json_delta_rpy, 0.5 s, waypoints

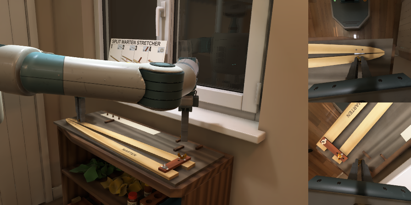R 625 -435 79, 1 0 -100, 80 60 1, 12. L 517 113 41, 0 0 -100, -12 99 0, 12. Base. Camera -118 -1000 453, 69 68 -25, 70 -71 1

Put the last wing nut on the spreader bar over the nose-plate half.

{"right": {"position": {"x": -98.2, "y": -32.7, "z": 3.5}, "rotation": {"roll": 0.3, "pitch": 0.5, "yaw": 48.0}, "grip": 0.00}, "left": {"position": {"x": 0.1, "y": -0.1, "z": 0.2}, "rotation": {"roll": 0.1, "pitch": 0.0, "yaw": 0.1}, "grip": 0.00}, "base": {"forward": 0.1, "left": -0.1, "turn_left": 0.0}}
